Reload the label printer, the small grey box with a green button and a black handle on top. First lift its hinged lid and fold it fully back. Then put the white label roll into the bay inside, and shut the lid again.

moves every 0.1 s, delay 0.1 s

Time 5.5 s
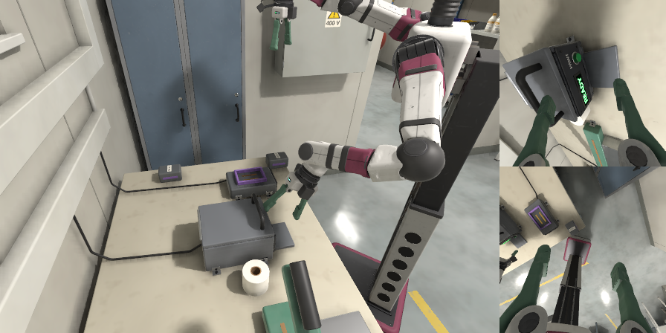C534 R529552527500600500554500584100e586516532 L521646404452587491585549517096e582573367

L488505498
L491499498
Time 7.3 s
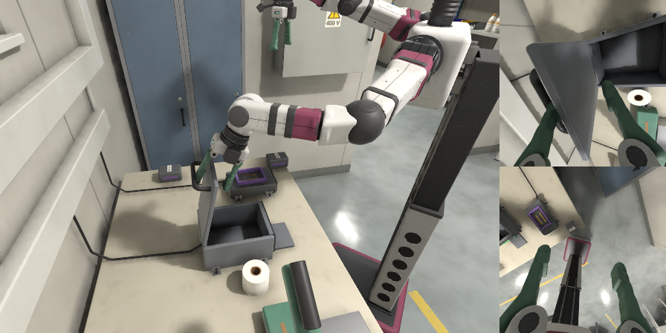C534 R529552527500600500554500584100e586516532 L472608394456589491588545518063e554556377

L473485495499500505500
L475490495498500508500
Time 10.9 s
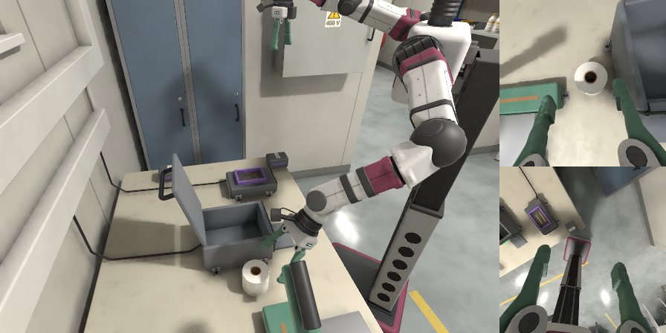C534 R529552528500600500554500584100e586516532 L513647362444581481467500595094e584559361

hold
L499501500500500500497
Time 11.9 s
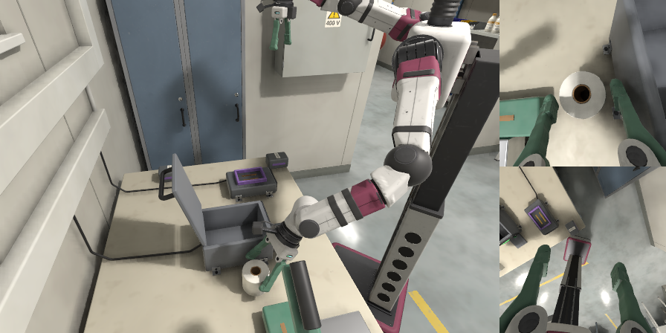C534 R529552528500600500554500584100e587516532 L502661363445581481467500595079e580579371

L496505498
hold
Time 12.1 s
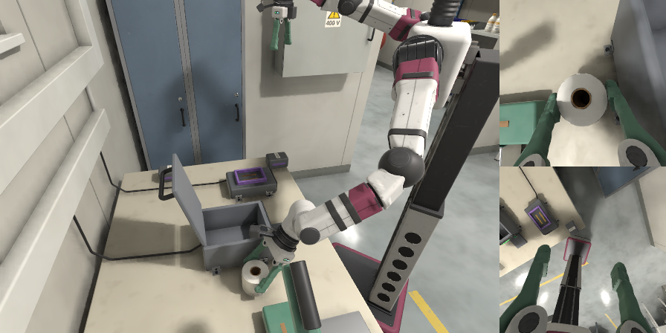C534 R530552528500600500554500584100e586516532 L501662363444581481467500595072e579581373

hold
hold
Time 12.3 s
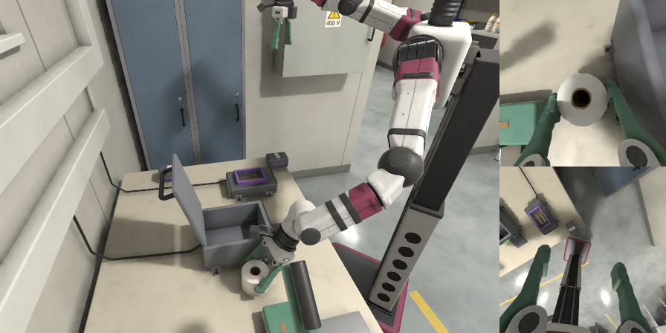C534 R530552528500600500554500584100e586516532 L501662363444581481467500595071e579581373

L500492500
L500480500
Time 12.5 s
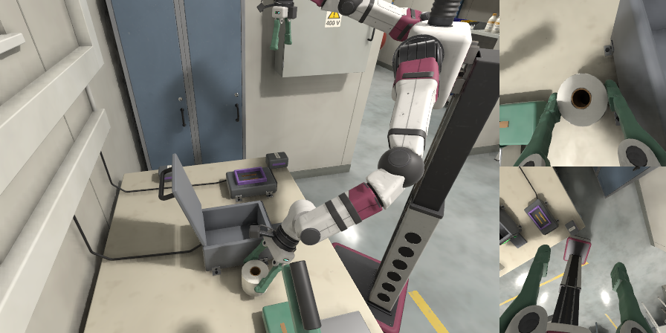C534 R529552528500600500554500584100e586516532 L501661363444581481467500594071e579580372

L498466501
L499455502
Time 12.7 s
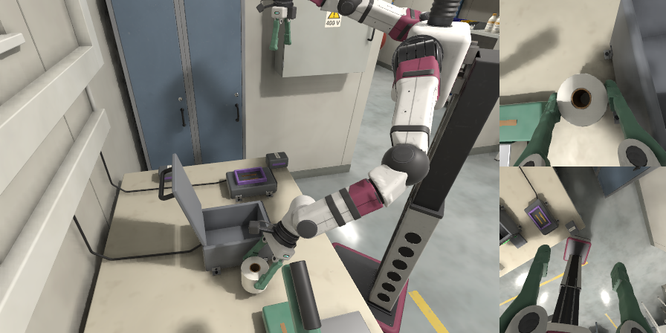C534 R529552527500600500554500584100e586516532 L501656363445581481467500594071e579577370

L498450506
L496449510
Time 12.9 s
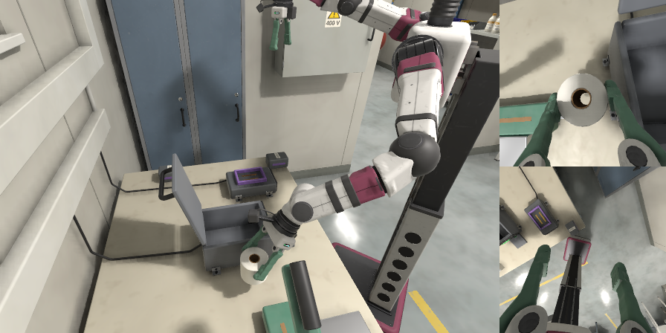C534 R529552527500600500554500584100e586516532 L500643364444581481467500594071e578563364

L492452516
L488456522
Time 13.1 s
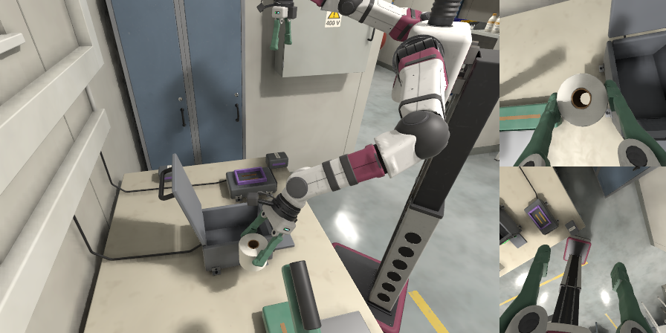C534 R530552527500600500554500584100e586516532 L499633367444581481467500595071e574551363

L483465530500501499500
L479476537
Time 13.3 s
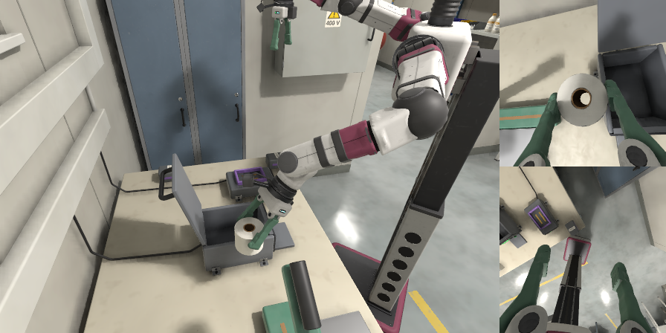C534 R529552528500600500554500584100e586516532 L495625373445581481468500595071e570544365

L476490541500501501500
L475504541500501501500
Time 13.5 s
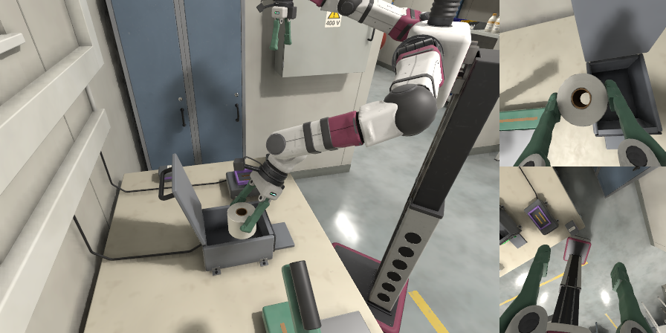C534 R529552528500600500554500584100e586516532 L490622382445581481468500595071e567550367

L478517536
L482525530
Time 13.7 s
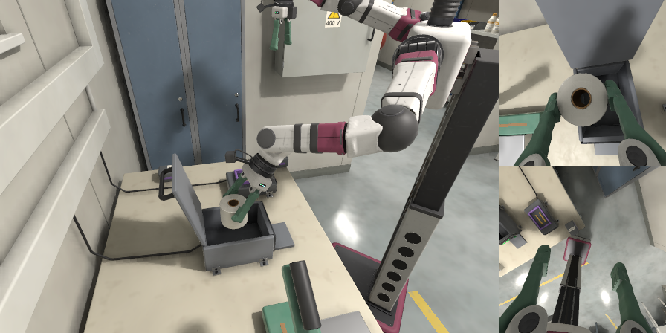C534 R529552528500600500554500584100e587516532 L485626390445581481469500595071e564562371

L490525519
L497520509
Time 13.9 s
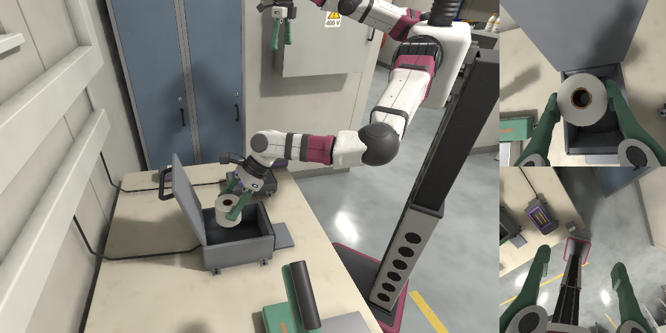C534 R529552527500600500554500584100e586516532 L482630395445581482469500595071e563567374

L501511502
hold
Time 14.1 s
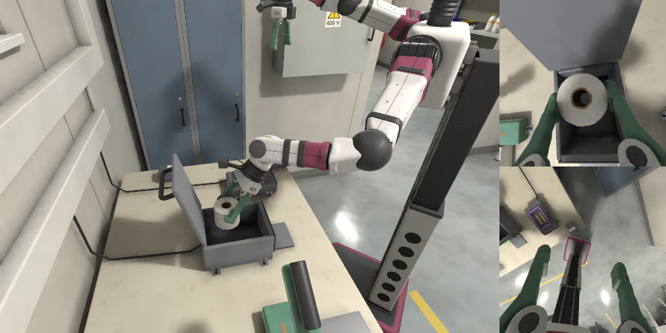C534 R529552528500600500554500584100e587516532 L482635396444581482469500595071e563573377

hold
hold
